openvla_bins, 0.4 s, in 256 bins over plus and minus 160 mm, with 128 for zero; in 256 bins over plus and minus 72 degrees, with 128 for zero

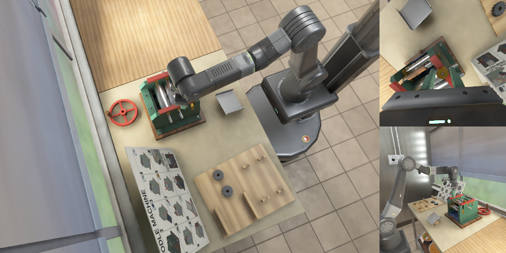R -20 -99 1024, 3 31 95, -13 94 -31, 37. Base. Camera 1144, -3 -31 -95

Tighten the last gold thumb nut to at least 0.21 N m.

128 128 129 128 128 128 0 128 128 128
